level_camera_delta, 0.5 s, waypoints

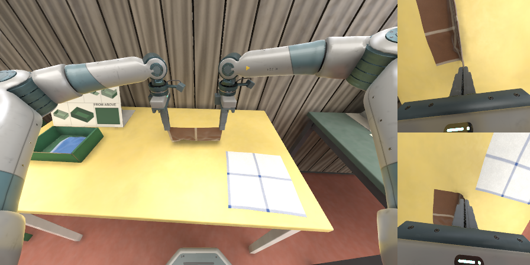R 107 386 475, 0 100 1, 1 1 -100, 2. L -145 386 472, 0 100 0, 1 0 -100, 2. Base. Head 0 41. Camera 506, 0 66 75, 100 0 0

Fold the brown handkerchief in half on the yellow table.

R499509497502500500502 L500509497502500501501 B500500500 E499500
